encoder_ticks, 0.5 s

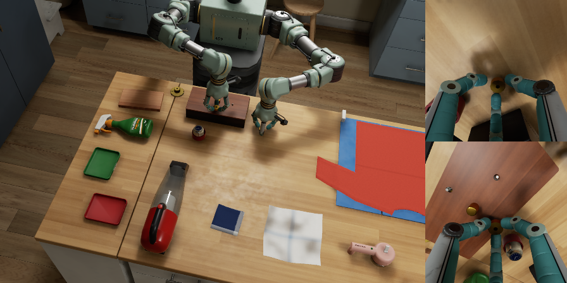R joints 116 6 -104 81 -94 100 -150, 499 32 89, 1 0 -100, 99 17 1, 19, tips 0 -18 146, 15 8 146, -15 8 145. L joints 102 43 -95 100 -117 111 19, 504 233 18, 0 0 -100, 100 -2 0, 33, tips 0 25 147, 21 -13 146, -21 -12 146. Torso joints 266. Base. Camera 1658 226 1439, -59 -10 -80, -22 98 3
3367,2111,862,2967,978,3191,339,19,0,-18,146,15,8,146,-15,8,145,3206,2543,964,3189,712,3313,2267,33,0,25,147,21,-13,146,-21,-12,146,266,0,0,2048

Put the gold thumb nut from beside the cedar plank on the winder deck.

3359,2112,860,2972,973,3182,348,3,0,-7,141,4,1,140,-5,2,140,3205,2542,964,3188,712,3312,2267,33,0,25,147,21,-12,146,-21,-12,146,266,0,0,2048
